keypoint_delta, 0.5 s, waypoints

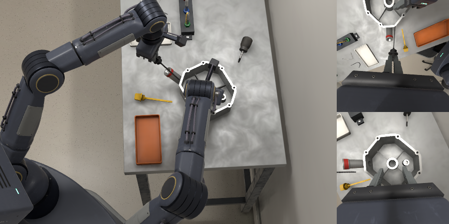R 101 1579 701, 13 91 40, 95 0 -30, 53. L -58 1474 774, 0 100 0, -43 0 -90, 4. Camera 2459, -1 93 37, 100 1 0

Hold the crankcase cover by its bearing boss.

R506550524500499500500499501 L500500500502500505498500497
